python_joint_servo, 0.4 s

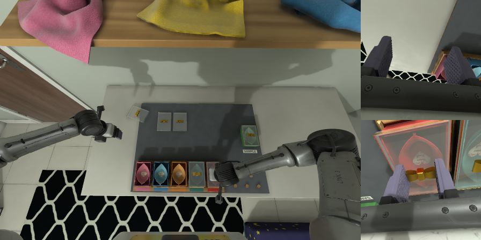R joints 60 41 -126 129 33 -68 -72, 218 -177 73, 0 0 -100, 1 100 0, 41. L joints 63 66 -96 116 65 -69 55, 392 335 167, 0 0 -100, -1 -100 0, 81. Torso joints 499. Base. Head 0 69. Camera 216 0 822, 36 0 -93, 0 -100 0
right.servo_j([1.045, 0.719, -2.199, 2.245, 0.573, -1.192, -1.258])
right.gripper.move(0.041)
left.servo_j([1.100, 1.151, -1.670, 2.025, 1.142, -1.198, 0.959])
left.gripper.move(0.081)
torso.move(0.499)
base.move(0.000, 0.000, 0.000)
head.move(0.001, 1.199)

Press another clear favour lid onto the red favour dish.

right.servo_j([1.017, 0.701, -2.201, 2.198, 0.556, -1.167, -1.259])
right.gripper.move(0.036)
left.servo_j([1.101, 1.155, -1.670, 2.026, 1.144, -1.199, 0.957])
head.move(0.003, 1.199)
